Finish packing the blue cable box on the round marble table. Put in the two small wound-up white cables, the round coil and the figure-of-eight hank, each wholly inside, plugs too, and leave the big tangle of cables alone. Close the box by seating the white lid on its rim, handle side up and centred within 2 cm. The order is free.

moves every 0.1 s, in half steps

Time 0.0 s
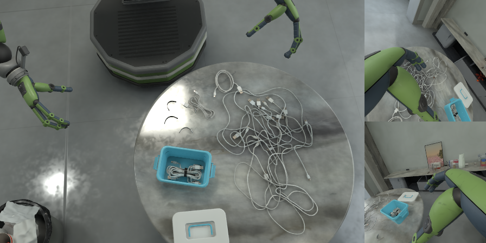C569 R399750363575565490507476403118t515472641i523610644m506610644e354652456 L559729402454559434411469534118t515527641i523390644m506390644e543627519

R500498502 L500498502
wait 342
Lm500501500
Li498500500m499518499
Li495500500m498554483
Li493500500m500569456
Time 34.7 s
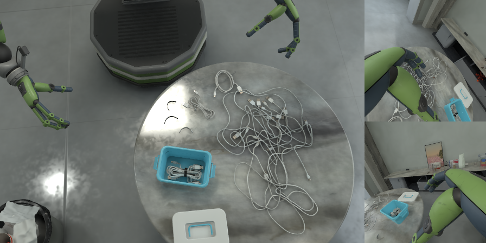C569 R399750363575565490507476403118t515472641i523610644m506610644e354652456 L559729402453559434411469534103t515528641i520390644m504429635e543627519

Li494500500m502553442
hold
hold
Lm500501494
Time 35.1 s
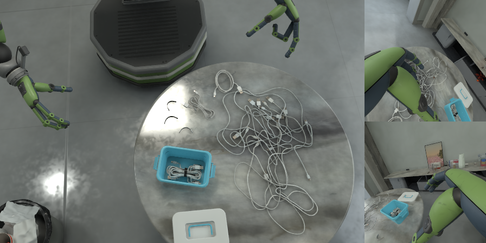C569 R399750363575565490507476403118t515472641i523610644m506610644e354652456 L559729402454559434411469534085t515528641i515390644m507467583e543627519

hold
hold
Rm500499500
Ri497500500m499482499
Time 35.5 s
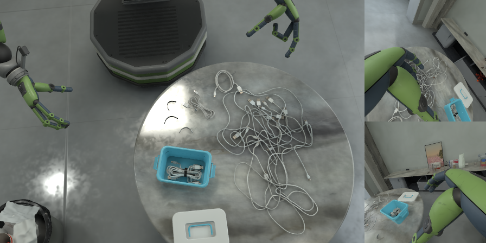C569 R399750363575565490507476403118t515472641i523610644m506609644e354652456 L559729402453559434411469534085t515528641i515390644m506467581e543627519

Ri495500500m498446483
Ri493500500m500431455
Rm502447442
Ri497500500m502477462
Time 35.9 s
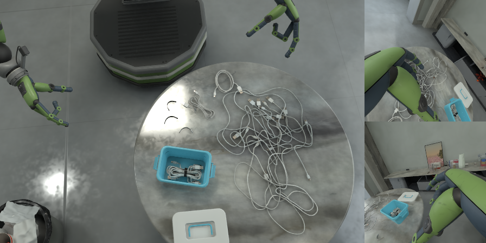C569 R399750363575565490507476403086t515472641i516610644m506536592e354652456 L559729402454559434411469534085t515528641i515390644m506467581e543627519

Rm501495486
Rm500499493
hold
hold
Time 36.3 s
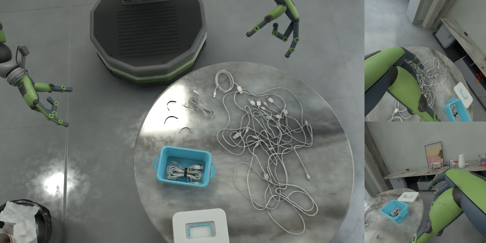C569 R399750363575565490507476403085t515472641i515610644m506534582e354652456 L559729402453559434411469534085t515528641i515390644m506467581e543627519

Re486506502
Re466510506
Re448516513
Re438520515
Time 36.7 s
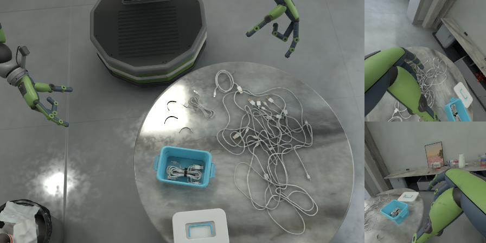C569 R399750363575566490507476403085t515472641i515610644m506534581e350653457 L559728402453559434411469534085t515528641i515390644m506467581e543627519

Re436524515
Re436526515
Re438530515
Re438534515
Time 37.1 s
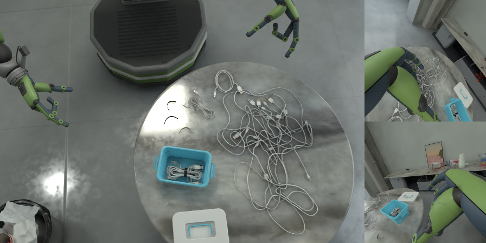C569 R399750363575566490507477403085t515472641i515610644m506534581e340657460 L559729402453559434411468534085t515528641i515390644m506467581e543627519

Re438536515
Re438540515
Re440542515
Re442546515
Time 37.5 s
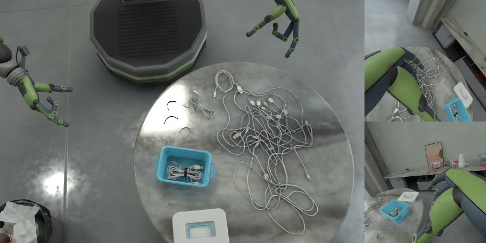C569 R399750363575566490507477403085t515472641i515610644m506534581e330662463 L559729402453559434411469534085t515528641i515390644m506467581e543627518

Re442548515
Re444550515
Re448552515
Re452552513
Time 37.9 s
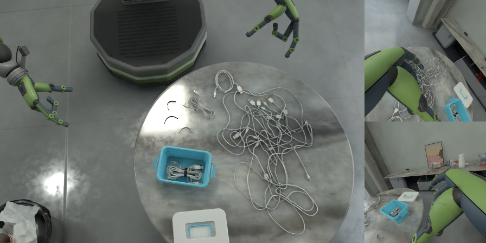C569 R399750363575566490507477403085t515472641i515610644m506534581e321670465 L559729402453559434411469534085t515528641i515390644m506467581e543627519

Re458550511
Re462548511
Re466546508
Re472540508
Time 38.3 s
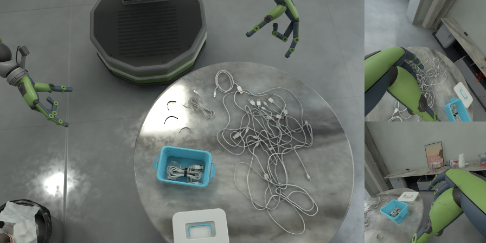C569 R399750363575566490507477403085t515472641i515610644m506534581e315677467 L559729402453559434411469534085t515528641i515390644m506467581e543627519

Re476536506
Re480532504
Re482528504
hold
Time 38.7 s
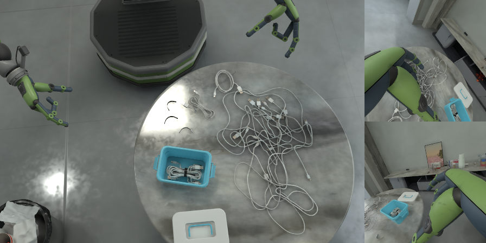C569 R399750363575566490507477403085t515472641i515610644m506534581e311682468 L559728402454559434411469534085t515528641i515390644m506467581e543627519

Re488524502
hold
Re488526502
hold
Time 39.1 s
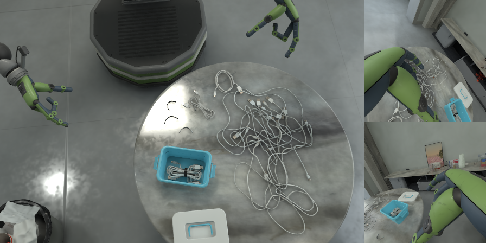C569 R399750363575565490507476403085t515472641i515610644m506534581e310686469 L559729402453559434411469534085t515528641i515390644m506467581e543627519

hold
Re492516502
hold
Re492522500
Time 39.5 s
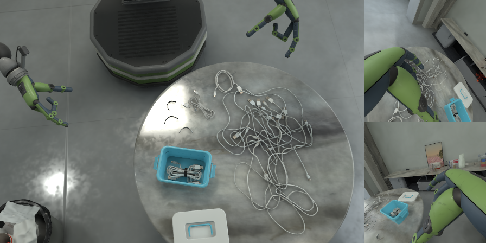C569 R399750363575565490507476403085t515472641i515610644m506534581e308688469 L559728402454559434411469534085t515528641i515390644m506467581e543627519

R502498502t500503501i500497500 L500500502t500497501i500503500
R514502506t500508502i500491500 L502508502498504498500t500492502i500508500
R528508512t500510502i500488500 L504516502498508498500t500490502i500512500
R544514517502502500500t500510503i500488500 L506528504496512498500t500490503i500512500
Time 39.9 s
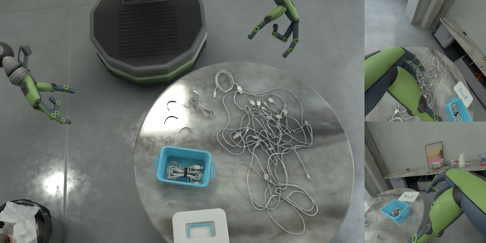C569 R402751364575565490507476403070t515481643i515600644m506534581e308690469 L559730402453559435412470537071t515519643i515400644m506467581e544628518

R560520523504502498500t500511501i500488500 L506536502496516498500t500489501i500512500
R580528531506504498500t500510500i500488500 L506544504494520498500t500490500i500512500
R599536539506504498500i500488500 L506550504494524496500i500512500
R615540544508504498500t500505500i500488500 L506558504492528496500t500495500i500512500
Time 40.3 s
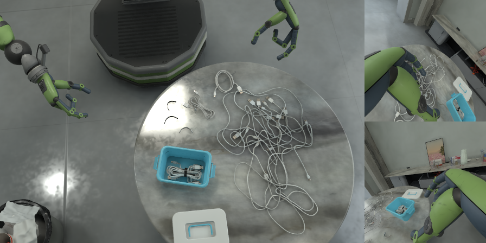C569 R414755368576565490505479402052t515492644i515585644m506534581e310691465 L560737402447558439416472547052t515508644i515415644m506467581e550631515

R623542548508504498500t500505501i500488500 L508564504492530494500t500495501i500512500
R627544550508504498500i500488500 L508570504492532494500i500512500
R629546550508504498500t500507499i500488500 L510572504492532494500t500493499i500512500
R629546550508504498500t500506500i500488500 L508574504492534494500t500494500i500512500
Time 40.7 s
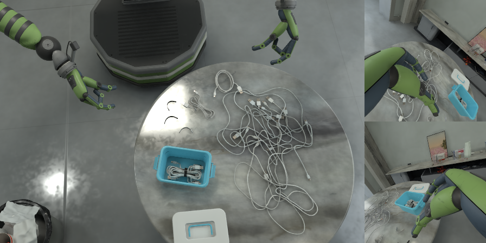C569 R434763376576564491503484401039t515497645i515569644m506534581e317695456 L561748403439558446425477562039t515503645i515430644m506467581e557638508

R631546550508504498500t500509501i500495500 L510574504492534494500t500491501i500512500
R629546552508504498500t500511501i500495500 L508574504492534494500t500489501i500511500
R629546550508504498500t500512501 L508572504492534494500t499488501i500505500
R629546550508504498500t499512501 L508572504490532494500t499488501i500504500
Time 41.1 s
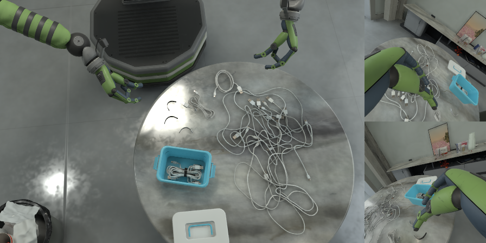C569 R455770383577564493500488401024t516509646i515563644m506534581e328701445 L562760404431558456437483576023t516491646i515441644m506466581e566647501

R629546550508504498500 L508572504490532494500t499488501
R629546550508504498500t499503501i500496499m500499498e595566439 L508572504492532494500t499488501
R629546550508506498500t499502500i499500500m500499500e601568443 L508572504492534494500t499488500
R629546550506506498500t499504500 L508572504492534494500t499499500i500504499m500501499
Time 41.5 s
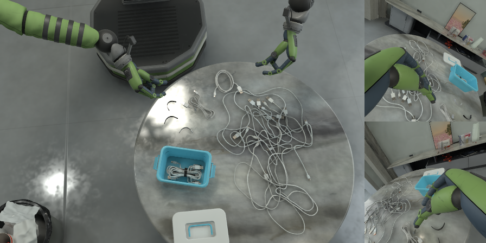C569 R476778391578563494498493400020t516513647i515561644m506535580e342711435 L563772405426558466451488586010t516479647i515443644m506465581e573658495

R629544550506506498500i500502500 L508572502492534494500t498500500m500501497
R629546552506504496500t499504500e619566460 L506572502492534494500t499497500i499500500m500501500
R627546552508504496500t499500500i501499500e620566468 L506574502492532494500t499496499i500498500
R627546550508504496500t499503500i500496499m501499498e624570476 L504576504492532494500
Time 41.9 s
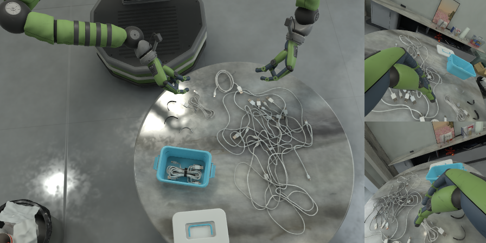C569 R496785399579562494495497400018t516515647i516562644m506535581e361721428 L564784405423559478468494594009t516478647i515444644m506465580e578670488

R627546550508504498500t499502500i499500500m500499500e628568484 L502576504492530494500t498496500
R629546550508504498500i500499500 L498578502492528494500t499498500i500503499m500501500
R627546550508504498500t498503500i500498499m500499498 L494576500492526496500t499498499i499500500m500501501
R625548550508504498500t498500500i500501500m500499501 L490574500494520496500t499498499i500501499e516580474
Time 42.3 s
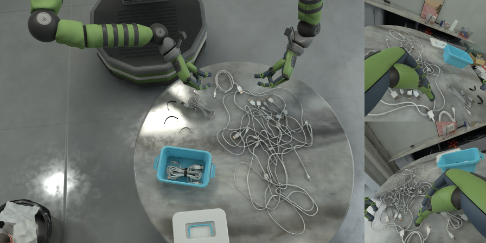C569 R517793406579561495493502400016t516517647i515560643m506535580e381731426 L564797406422561487483498598005t516475647i515445643m506465581e582682483

R621552548506504498500t499503500i500498499m501499499 L486570500496516498500t499496499i500502499m500501498
R613560544506504498500t499503500i500499500m501499497e620564522 L482566500498510498500t499500499i500499501m500501501
R605566539504504498500m500500496 L478560498498506498500
R590574533t499503500i500499500m500500496 L476556500m500501502
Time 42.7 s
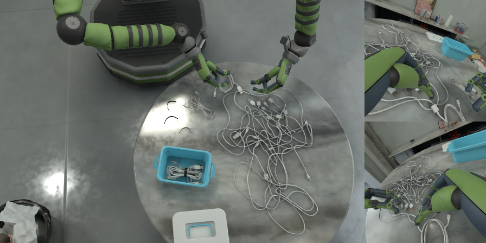C569 R535803413579561496491505401014t516518647i515559643m506536579e400740429 L561807406422561491488500599003t516472646i515444644m506466581e583693479

R578576527t499501500i500503501m500499501e596528529 L478550500
R560568521m500498503e582514525 L480544500
R546552515e570502521 L482536500
R526532510m500499501e544500513 L488524500
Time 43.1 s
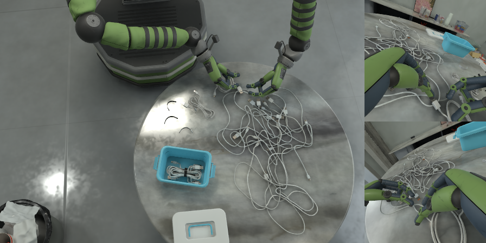C569 R545813416580560496491505401015t516518647i515562644m506535580e414744433 L558815406422561491489500599003t516472646i515443644m506466581e584699478

Rm500499501
R504504502 Lm500500501
hold
hold
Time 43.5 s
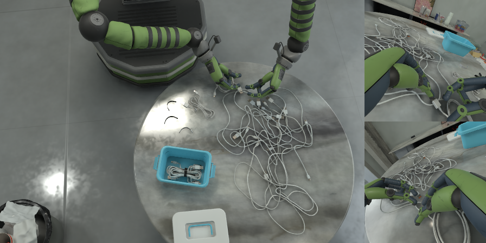C569 R546815416580560495491505401015t516518647i515562644m506535580e417743434 L558816406422562491488500599003t516472646i515443644m506465582e584701477

hold
Lt499503498
hold
R498496502 L498496502t499503498m500501501
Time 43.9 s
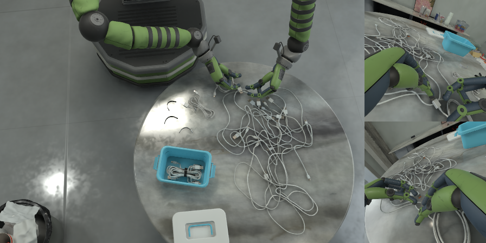C569 R546815416580560495491505401015t516518647i515562644m506535580e417743434 L558816406422562491488500599001t517470646i515443644m506465582e584701477

L498494502
hold
hold
hold
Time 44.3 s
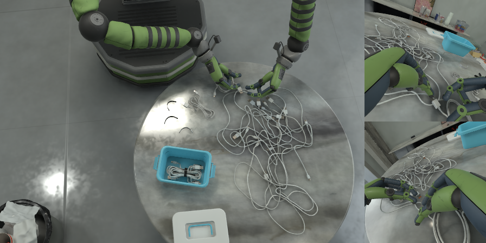C569 R546814416580560495490505401015t516518647i515562644m506535580e417743434 L558815406422562491488500599000t517469646i515443644m506466582e584700478

hold
Lt499506499
hold
hold
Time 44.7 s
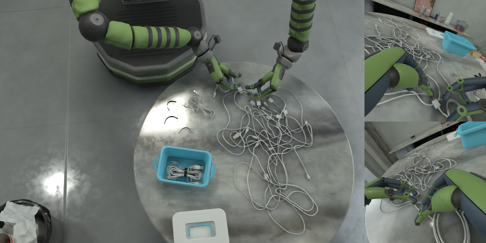C569 R546814416580560495491505401015t516518647i515562644m506535580e417743434 L558815406422562491488500599001t517470646i515443644m506466582e584700478

hold
hold
R498496500
hold
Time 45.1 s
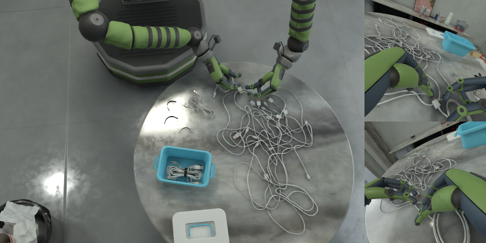C569 R546814416580560495491505401015t516518647i515562644m506535580e417743434 L558815406422562491488500599001t517470646i515443644m506466582e584700478

Lt498504499
R502502502 L500502500
R510512502 L502512502
R516522504e528502512 L502520502
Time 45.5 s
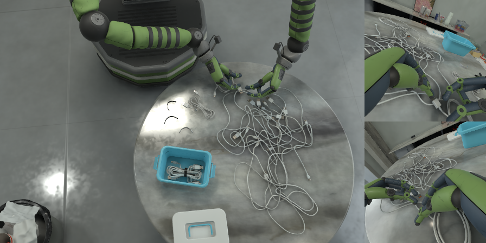C569 R547815416580560496491505401015t516518647i515562644m506535580e418744434 L558817406422562491489500599001t517471646i515443644m506466582e584701477

R514526502e534496512 L502526504
R510526502e528494510 L502526502
R504526500e520502508 L500526502
R500522500 L500520500
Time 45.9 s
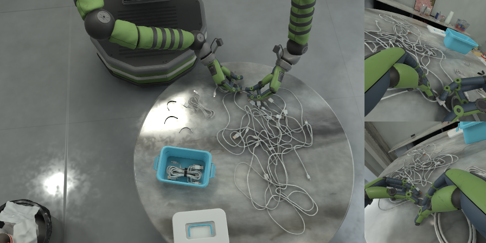C569 R549820416580560496491505401015t516518647i515562644m506535580e422743435 L559821406422561491489500599001t517471646i515443644m506466582e584705477

R500512500
hold
L498500502m500500499
R498502502i499502501
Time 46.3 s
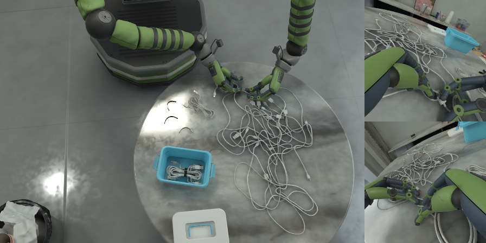C569 R549821416580560495491505401014t516518647i516561643m506535580e423744436 L559822406422562491488500599001t517471646i515443644m506466582e584707477

Lt498504500
Ri499503501
hold
Lt499495500i500506500
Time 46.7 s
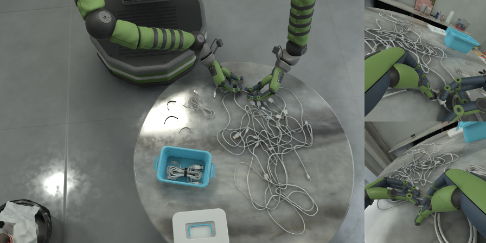C569 R549821416580560495491505401015t516518647i516561643m506535580e423744436 L558822406422562491488500599003t516473646i515444644m506466582e584707477

Ri499504501
Li500506500
Rt499501499 Lt499496499i500506499
Ri499504501 Li500506499
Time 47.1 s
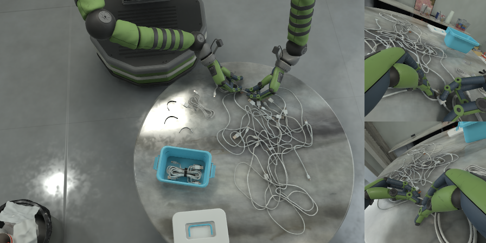C569 R549821416580560495491505401014t516519647i515561643m506535580e423744436 L558822406422562491488500599000t516469646i515451644m506466582e584707477

Lt499496499i500506499
Ri499505501m500499501 Lt499495499i500506499
Lt499499500i500502499
Ri498505501 Lt500486499i502513494m501501497
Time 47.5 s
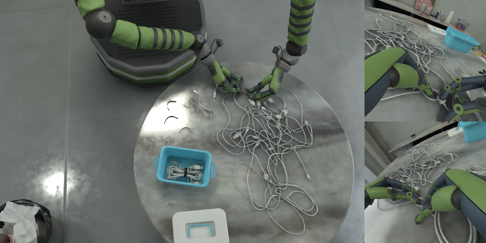C569 R549821416580560495491505401013t516520647i515562643m506535580e423744436 L558822406422562491488500599000t516469646i515452644m506466582e584707477

Ri498505502 Lt501474497i504523488m501500496
Rm500499501 Lt502464494i506530482
Lm500500496
Lm500500496
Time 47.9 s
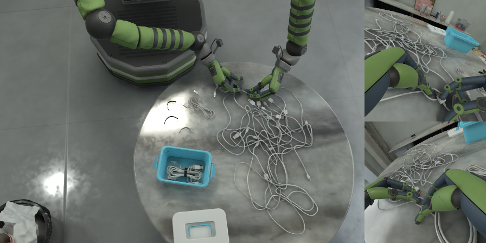C569 R549821416580560495491505401013t516520647i515563644m506534581e423744436 L558822406422562491488500599000t516466646i514452644m507465579e584707477

hold
Lm500500496
Ri499504501
Lm500500496
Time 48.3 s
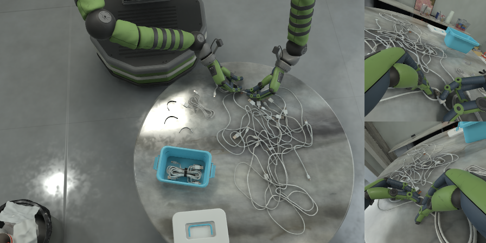C569 R549821416580560495491504401013t516521647i515563644m506534581e423744436 L558822406422562491488500599000t515466646i514452644m506465579e584707477

hold
hold
Lm500500496
hold
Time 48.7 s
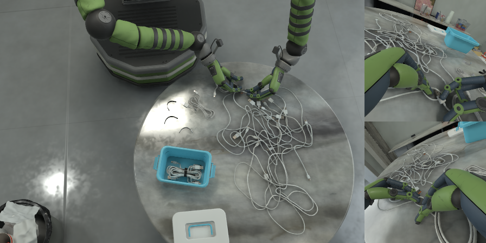C569 R549821416580560495491505401013t516521647i515563644m506534581e423744436 L558822406422562491488500599000t515466646i514452644m506464578e584707477

hold
Rm500499501
hold
hold
